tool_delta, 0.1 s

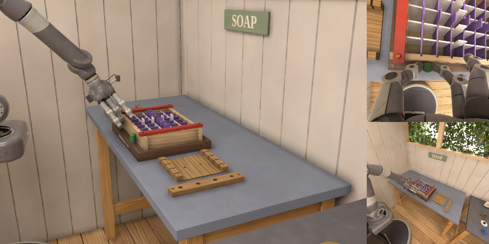R -276 486 1557, 50 86 4, 39 -18 -90, 17, tips 0 -23 175, 30 94 176, 0 18 177, -30 95 176. Base. Camera 575, 0 31 95, 100 2 0

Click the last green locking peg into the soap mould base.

R504503503500499500485t500522491i500500501m500469486r500500500 B500500500
